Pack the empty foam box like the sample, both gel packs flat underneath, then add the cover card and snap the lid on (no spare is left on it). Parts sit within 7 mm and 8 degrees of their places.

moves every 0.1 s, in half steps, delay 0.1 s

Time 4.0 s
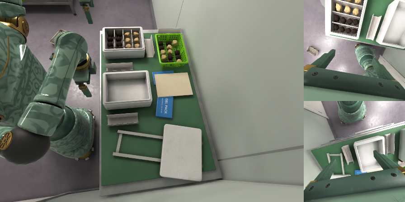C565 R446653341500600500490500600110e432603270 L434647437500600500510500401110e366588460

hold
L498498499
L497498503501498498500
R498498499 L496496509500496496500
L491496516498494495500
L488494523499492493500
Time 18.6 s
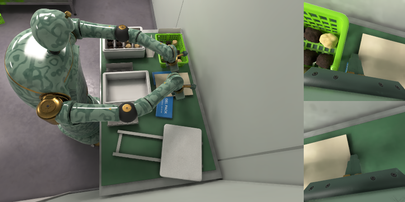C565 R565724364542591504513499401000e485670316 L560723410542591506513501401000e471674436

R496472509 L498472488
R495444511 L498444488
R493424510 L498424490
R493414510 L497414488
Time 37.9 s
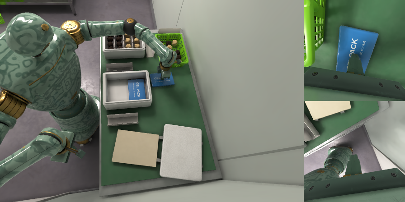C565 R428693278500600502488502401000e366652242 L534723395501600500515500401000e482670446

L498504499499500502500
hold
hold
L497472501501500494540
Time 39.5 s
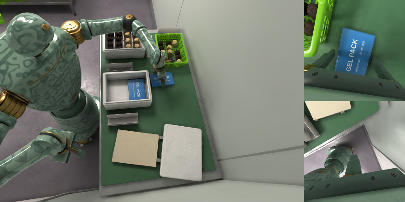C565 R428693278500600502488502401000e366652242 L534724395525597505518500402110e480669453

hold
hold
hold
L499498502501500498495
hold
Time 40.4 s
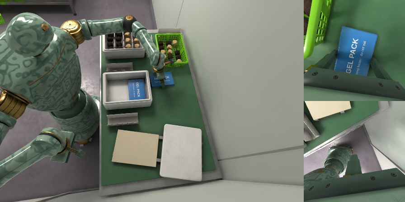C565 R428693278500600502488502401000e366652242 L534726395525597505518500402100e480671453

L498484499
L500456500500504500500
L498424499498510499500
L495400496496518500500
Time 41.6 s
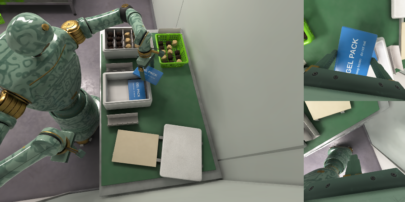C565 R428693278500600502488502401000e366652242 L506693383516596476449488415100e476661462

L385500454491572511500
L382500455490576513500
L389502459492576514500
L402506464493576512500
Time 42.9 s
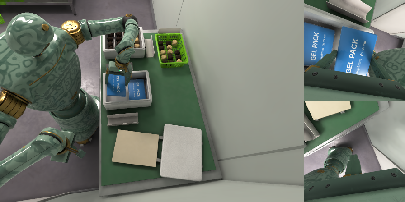C565 R428693278500600502488502401000e366652242 L466698367475592471405471489100e480668452

L500554504
L499556502
L497550501
L497542501
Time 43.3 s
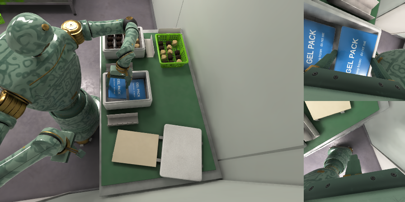C565 R428693278500600502488502401000e366652242 L466708367475592470405471489100e480675454

L500530500
L500522500
L497514501
L499506502501498498500
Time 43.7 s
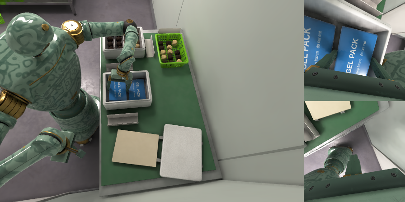C565 R428693278500600502488502401000e366652242 L466716367475592471405470489100e479679454

hold
L498496499500500500500
hold
R511502514500498500514 L499498502500500500510
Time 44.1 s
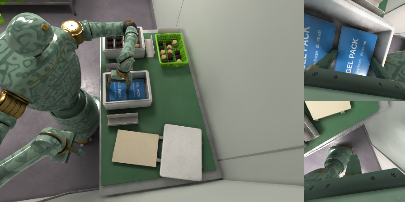C565 R428693278500600502488502401000e366652242 L466717367476592471405471488100e479680454

R535508535500494500500 L499500502500500500503
R560516559500490500500 L499484502
R577522575500488500500 L500458500
R584524582500488500500 L502434505
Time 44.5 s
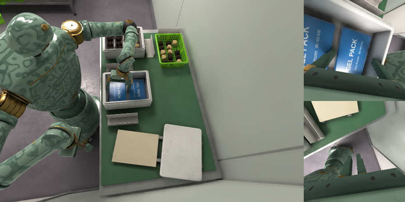C565 R435695285500600502492502400014e375651244 L466715367476592471405471488110e479679454

R586522583501488498500 L505426513
R587522586501486498500 L522436536503500497500
R587524586501486498500 L545458567509500493500
R587526586501486498500 L560476589513500490500
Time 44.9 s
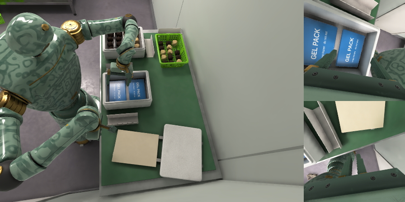C565 R452700300499600501501501400014e399650254 L467703369476593471405472488103e479670456

R585528585501486498500 L563486597513500490500
R574530571501488498500 L564490598513500490500
R554534552499492497500 L565490596514500489500
R531528529 L565490596514500489500
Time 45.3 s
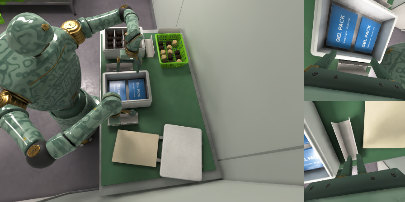C565 R472707320499600501512502401014e418653270 L482697391483596480403480485103e473666469

R512512512 L563490597514500489500
L564490598514500489500
R498498499 L564490598514500489500
L565490596514500489500
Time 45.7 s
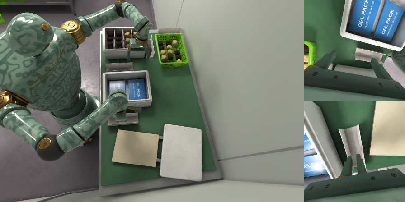C565 R476711324500600501513501401014e422655275 L494695409490599487402488484103e467664477

L565490596514500489500
L557492586513500490500
L543494567509500493500
L528496541507500494500
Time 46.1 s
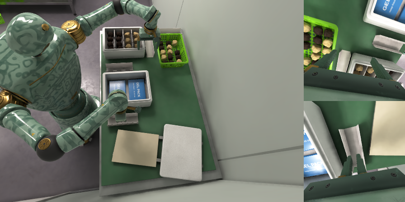C565 R476711324500600501513501401014e422655275 L508693429497600496401497483103e463664481

L512498518
L501500503503500499500
L498500499
hold
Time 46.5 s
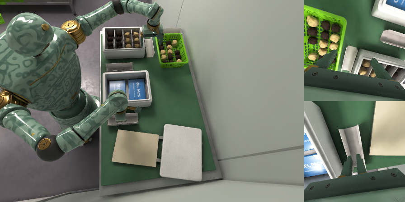C565 R476711324500600501513501401014e422655274 L513692437500600500401500484103e463664482

R500512500
R500534500
R500552500
R498558499
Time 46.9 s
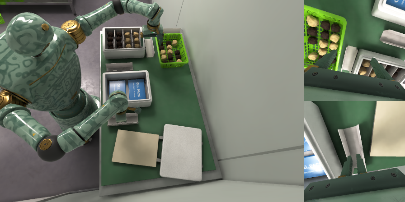C565 R476714324500600501513501401014e422657274 L513692436500600500401500484103e463664482

R498552499
R500540500
R500524500
hold
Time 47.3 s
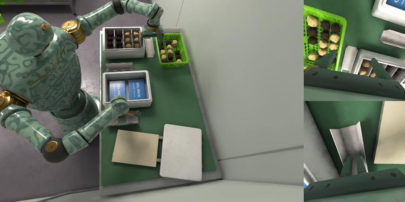C565 R476725323500600501513501401014e423663274 L513692436500600500401500484103e463664482

R498500499
hold
hold
R499500502500500500512
hold
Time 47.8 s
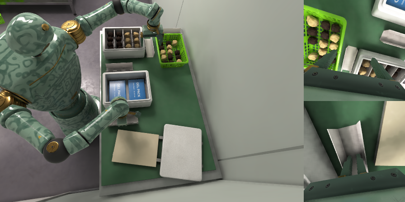C565 R476727323500600501514501401014e423664274 L513692436500600500401500484103e463664482

hold
R498498499
hold
hold
R498480499500502500500
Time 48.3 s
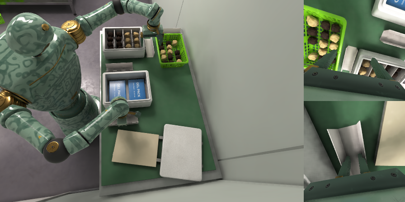C565 R476727323500600501514501401024e423664274 L513692436500600500401500484103e463664482

R498450499500506500500
R497416503500516500500
R495392507500530500500
R487390525500546500500
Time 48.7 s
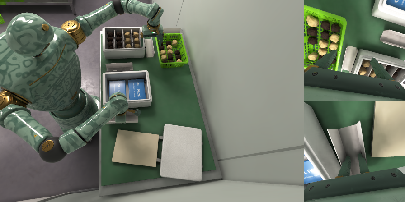C565 R476714324500600501505501400024e422659274 L513692436500600500401500484103e463664482

R475406552500562500500
R463434580499574502500
R454466600499580502500
R452488606502584501500
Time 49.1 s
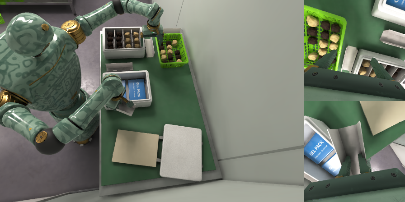C565 R470696337500600500457500410024e423648279 L513692436500600500401500484103e463664482

R455498598502590501500
R460504587502594501500
R465510576502594501500
R471520562502578501500e524538541
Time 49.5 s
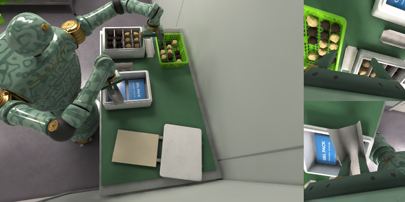C565 R461696357501600500410501456024e429650291 L513692436500600500401500484103e463664482

R480534546500548500500e519538532
R488534528500522500500e512530518
R493516512
R497502503
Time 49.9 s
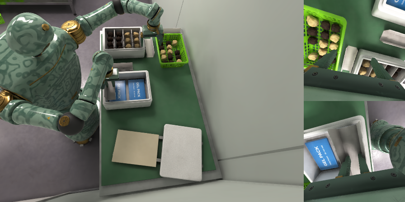C565 R457702366501600500401501487024e433657298 L513692436500600500401500484103e463664482

hold
hold
R498528499
R498556499
R498562499501500503500
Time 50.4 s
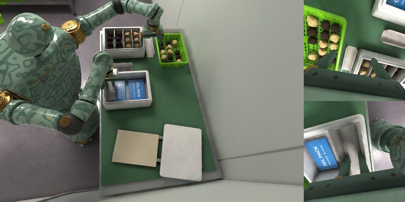C565 R457704366501600500401501486024e433659298 L513692436500600500401500484103e463664482

R498556499
R498542499500500500500
R498528499
R500512500
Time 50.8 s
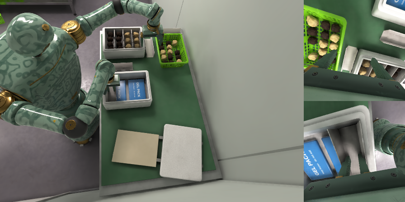C565 R457717366500600500401500486024e434667297 L513692436500600500401500484103e463664482

hold
hold
hold
R498500499500500500496 L478506486497524501495
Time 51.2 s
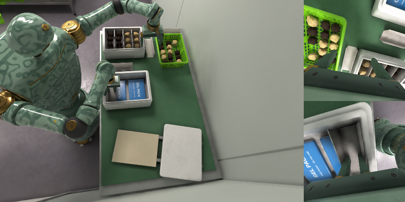C565 R457718366500600500401500486024e434668297 L513692436500600500401500484103e463664482

R498494499 L452512470496552500500
R498468499500500500495 L431518457493572501495
R498440499 L419522450490582502500
R496420494 L415526446489588504495
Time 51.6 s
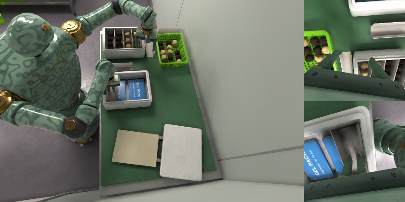C565 R457714366500600500401500486014e434666297 L502696429498600496403499525093e461666484

R493414482 L412526447491590505500
R482430446 L412526447492592508495
R472454409 L416526448492592508500
R466474387 L426524455494588508495
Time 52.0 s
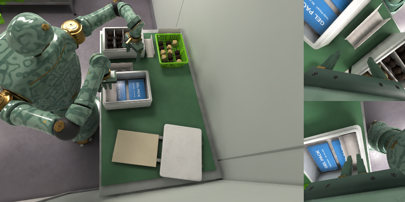C565 R455698358500600500401500486014e431655292 L484702418491599494440499580083e461670485

R463488384 L435524463496580509500
R463494384 L449528471497556507495e516512483
R463494384 L461530479498526504500
R461494383 L479520489499508502495
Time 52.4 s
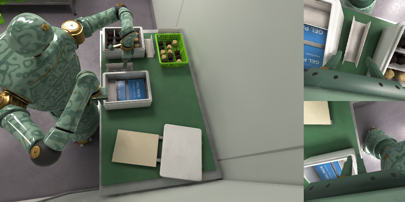C565 R448695336500600501401501486014e419654270 L472707411484599498484500599073e465673480

R461496383497500501500
R463496384 L498498499500500500495
R465496389
R470496408 L500500500500500500495
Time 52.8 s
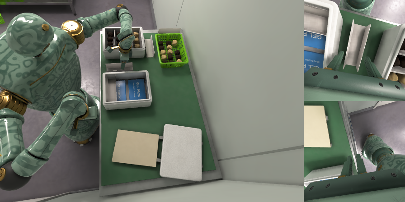C565 R439694308500600501401500486014e399654253 L469709410483599498488500599063e465674480

R478498434 L500500500
R489500465 L499500502500500500495
R497500488
L500498500500500500495
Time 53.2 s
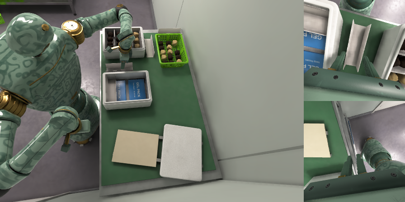C565 R435693296500600501401500486014e385655246 L469710410483598498488500599053e465675480

L500498500
L500500500500500500495
hold
L499498502498500499495
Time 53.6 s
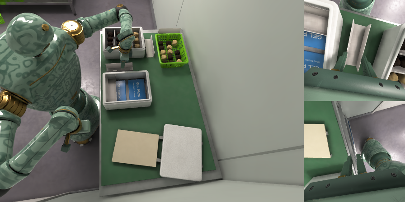C565 R435693296500600500401500486014e385654246 L469710410483598498488500599043e466675479

hold
L497498501500500500495
L498500499
L500500500500500500495
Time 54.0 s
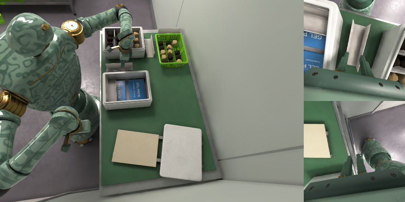C565 R435693296500600500401500486014e385654246 L469709410483598498488500599033e465675480

hold
L500498500500500500495
L498498499
L498500499500500500495
